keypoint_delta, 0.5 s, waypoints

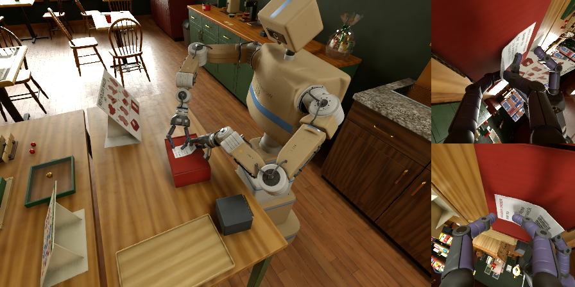R -164 714 789, -12 81 -57, 89 34 30, 27, tips 0 -20 146, 0 24 148. L -93 717 803, -67 59 45, -73 -64 -25, 0, tips 0 6 144, 0 -4 145. Base. Camera 825, 1 66 75, 100 -2 0

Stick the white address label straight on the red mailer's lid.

R504516502504503501496499499t500500500i500496498 L501500500t500474484i500541466 B500500500
